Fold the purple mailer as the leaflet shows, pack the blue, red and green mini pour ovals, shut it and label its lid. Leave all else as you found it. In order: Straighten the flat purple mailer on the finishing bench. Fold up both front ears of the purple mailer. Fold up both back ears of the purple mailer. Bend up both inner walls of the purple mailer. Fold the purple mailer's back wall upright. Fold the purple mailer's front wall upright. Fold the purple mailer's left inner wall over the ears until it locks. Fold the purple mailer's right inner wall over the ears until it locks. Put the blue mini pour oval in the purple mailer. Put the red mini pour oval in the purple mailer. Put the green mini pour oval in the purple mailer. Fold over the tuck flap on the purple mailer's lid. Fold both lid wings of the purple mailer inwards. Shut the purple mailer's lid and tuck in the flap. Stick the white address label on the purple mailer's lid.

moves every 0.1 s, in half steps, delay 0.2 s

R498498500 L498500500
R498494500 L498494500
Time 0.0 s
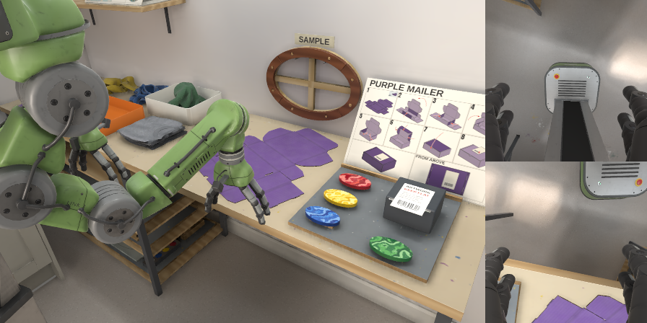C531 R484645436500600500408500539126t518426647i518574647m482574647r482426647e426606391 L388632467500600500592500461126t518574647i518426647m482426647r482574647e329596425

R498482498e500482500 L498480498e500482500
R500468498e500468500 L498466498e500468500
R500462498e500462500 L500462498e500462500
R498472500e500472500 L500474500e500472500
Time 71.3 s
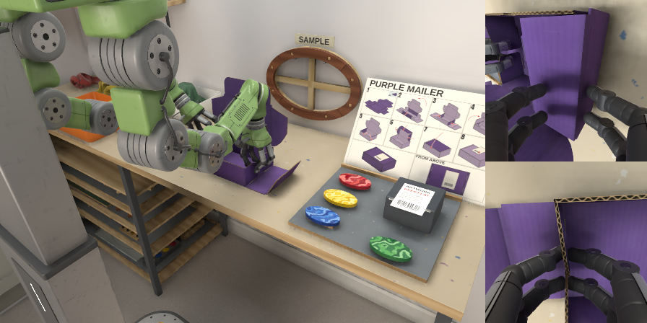C531 R499660510501600501423500564000t519494646i518508640m482507639r482493639e465603440 L461649548559578479438560551046t518531646i518469646m482470646r482530646e386601495

L509510491533490511500i500501501
L507510493531490511500
L505506497521494505500
Lt500499500
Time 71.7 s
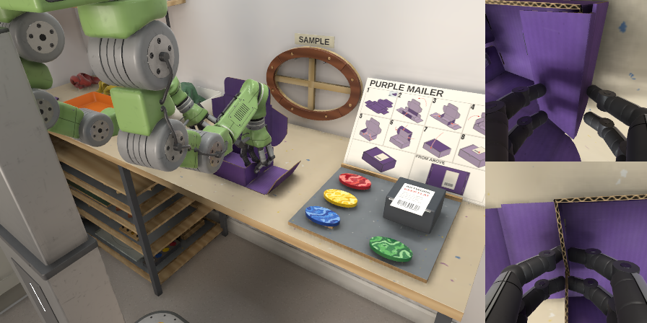C531 R499660510501600501423500564000t519494646i518508640m482507639r482493639e465603440 L462651547553585502430543557046t518531647i518469647m482470646r482530646e383604486

hold
Li500502499
L502502500502498500500m500502500r500498500
L504506499514496502500t501500500m500505500r500495500
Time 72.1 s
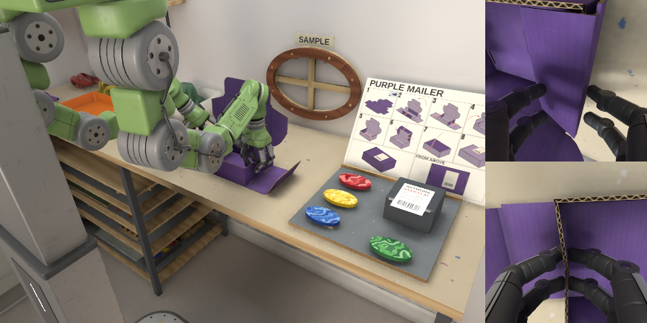C531 R499660510501600501423500564000t519494646i518508640m482507639r482493639e465603440 L463652547552585509428538559046t518531647i518469647m482470646r482530646e382605482

L505510497526494504500i500501500
L503512496534492503500m500505500r500495500
L501512496535492499500t499500500m500504500r500495500
L500512498535492495500t499500500m500504500r500501500
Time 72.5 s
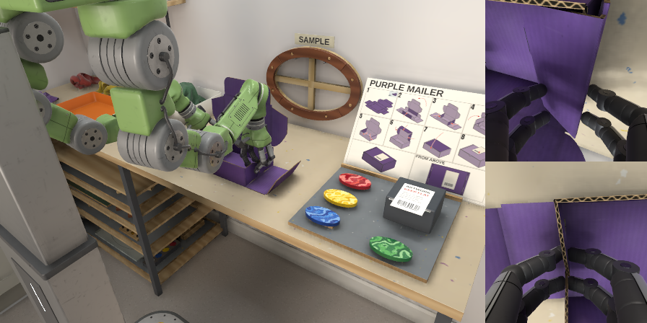C531 R499660510501600501423500564000t519494646i518508640m482507639r482493639e465603440 L463653547550584523425527561045t519531647i518470647m482474646r482526646e379607478

L498514498535494493500t500495499i500507498m500505498r500494498
L496514497535494493500t500494499i500510498m500506498r500492498
L494514497535494493500t500494499i500510498m500506498r500492498
L490514500537496494500t500495499i500510498m500505499r500494498
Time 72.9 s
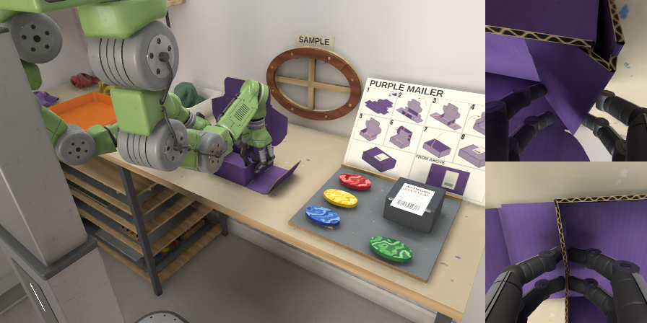C531 R499660510501600501423500564000t519494646i518508640m482507639r482493639e465603440 L463655548551575542424517562041t519528646i518471646m482479645r482522646e374609472

L485514504535498497500t500495499i500510498m500506499r500493498
L489510504522500499500t500495499i500511498m500506499r500493499
Lt500495499i500513498m500507499r500493499
L496504501t500495499i500514497m500507498r500494498
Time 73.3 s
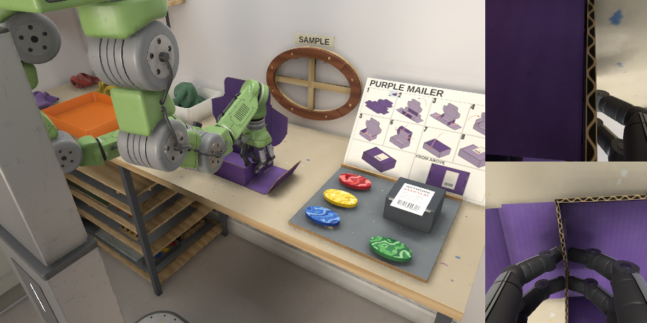C531 R499660510501600501423500564000t519494646i518508640m482507639r482493639e465603440 L462657548552561560423504563030t518521645i518475645m482486644r482514644e367612467

Lt500496499i500515496m500507497r500493497
Lt500504503i500503501m500491503r500509503
Lt500503503i500498501m500494503r500506503
Lt500500502
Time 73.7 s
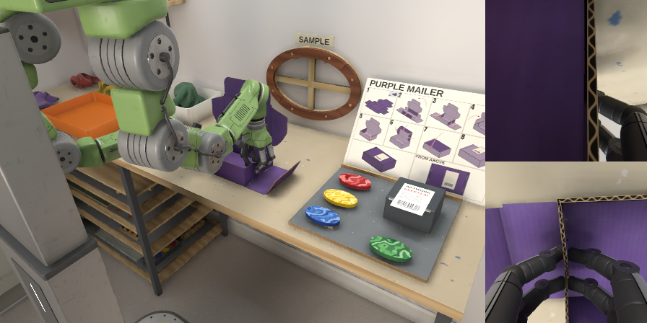C531 R499660510501600501423500564000t519494646i518508640m482507639r482493639e465603440 L462657548552560560423504563023t518516644i518477646m482488644r482513644e366612466

Lt500496500
L498504502t500495500i500501500
Lt500495500i500501500
Lt500495500
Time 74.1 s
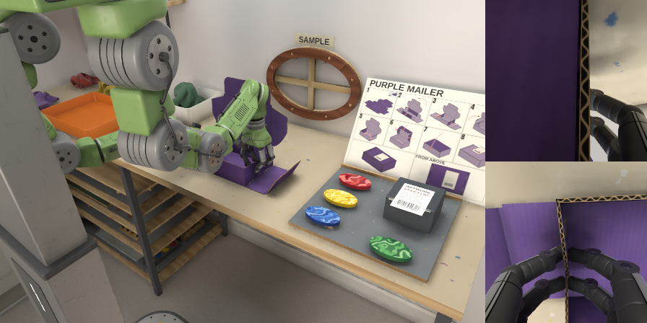C531 R499660510501600501423500564000t519494646i518508640m482507639r482493639e465603440 L461657548552560561423503563028t518516646i518473647m482482647r482519647e366612466

Lt500495500i500501500
Lt500498499i500505499m500505499r500495499
Lt500494497i500514497m500512496r500488496
Lt500489494i500522493m500519492r500482492
R499512496498500502500 Lt500487494i500522493m500519492r500483493
